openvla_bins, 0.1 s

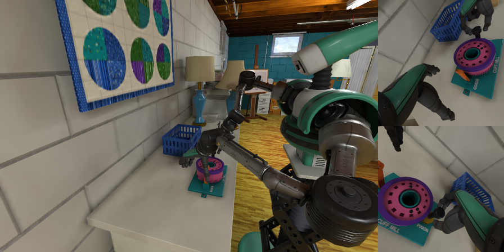R 134 136 925, 3 94 33, -96 -7 26, 34, tips 15 22 125, 23 71 125, 6 71 126, -10 41 66, -22 39 59. L 34 187 704, 0 95 33, 56 27 -79, 96, tips 15 17 120, 21 -111 122, 4 -112 123, -12 -112 118, -28 -109 99. Base. Camera 548, -1 -94 -34

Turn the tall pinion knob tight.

129 128 128 127 92 115 89 128 128 128 128 128 128 128 128 128 128 128 128 128 128 128 128 128 128 128 128 128 255 128 128 128 128 128 128 128 128 128 128 128 128 128 128 128 128 128 128
